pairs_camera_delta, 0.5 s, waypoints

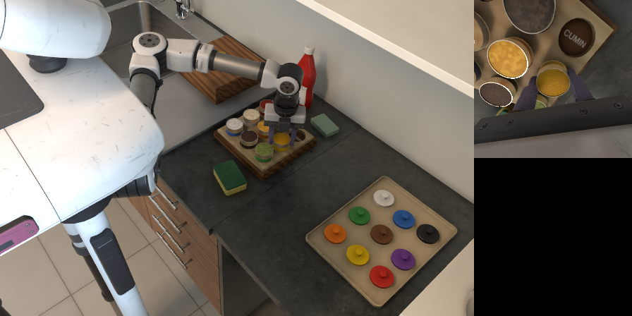R 131 -52 1246, -1 67 74, 99 9 -6, 51. Base. Camera 951, 1 -67 -75

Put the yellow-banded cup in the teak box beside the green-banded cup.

position x=+0 y=+1 z=+1 grip=+17 | base forward=+0 left=+0 turn_left=+0.0
